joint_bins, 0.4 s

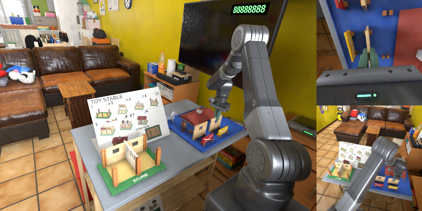R joints 32 53 76 0 51 56, 503 -356 852, 0 0 -100, 100 4 0, 5. Torso joints 465. Base. Camera -46 508 1383, 73 -53 -44, -57 -82 6

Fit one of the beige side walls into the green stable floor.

126 109 134 128 141 124 1 128 128 128 128
